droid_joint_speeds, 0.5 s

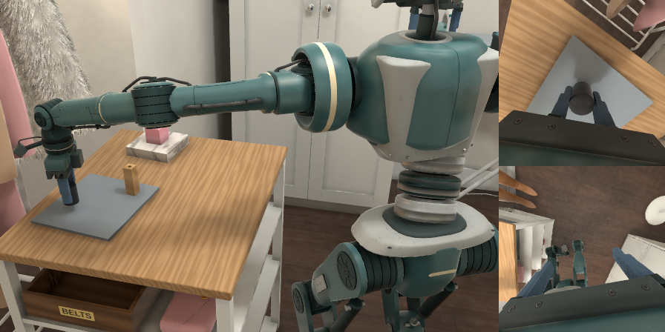R joints 145 54 -113 114 -53 98 -123, 347 -230 352, 0 0 -100, 0 -100 0, 110. L joints 83 92 -104 49 -75 74 -145, 244 761 56, 0 0 -100, 99 -16 0, 37. Torso joints 352. Base. Camera -842 573 700, 85 -21 -49, -24 -97 0

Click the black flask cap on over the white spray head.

[0.00, 0.00, 0.00, 0.00, 0.00, 0.00, 0.00, 0.00, 0.24, -0.01, 0.55, 0.32, -0.51, 0.60, 0.39, 0.76, 0.000, 0.000, 0.000, 0.000]
